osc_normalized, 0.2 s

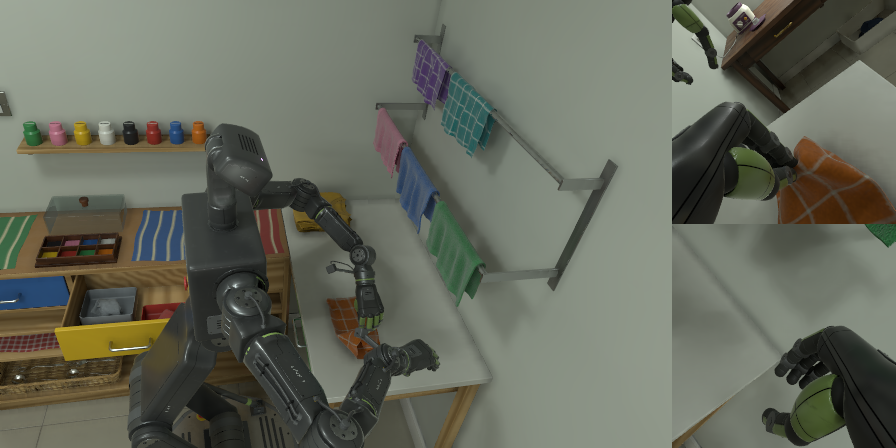R 473 -244 332, 30 11 -95, 88 35 32, 35, tips 15 22 124, 21 71 125, 4 71 125, -13 73 122, -28 75 109. L 412 -27 241, -2 -17 -98, 8 98 -17, 0, tips 13 -42 124, 19 -51 126, 5 -48 124, -12 -47 122, -28 -49 110. Base. Camera -48 -923 1383, 28 75 -60, 95 -28 10

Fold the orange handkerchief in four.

[0.000, 0.000, 0.000, 0.000, 0.000, 0.000, 0.27, 0.000, 0.000, 0.000, 0.000, 0.000, 0.000, 0.000, 0.000, 0.000, 0.000, 0.000, 0.000, 0.000, 0.000, 0.000, -0.009, -0.090, -0.072, 0.113, -0.007, -0.001, 1.00, 0.000, 0.000, 0.000, 0.000, 0.000, 0.000, 0.000, 0.000, 0.000, 0.000, 0.000, 0.000, 0.000, 0.000, 0.000, 0.000, 0.000, 0.000]
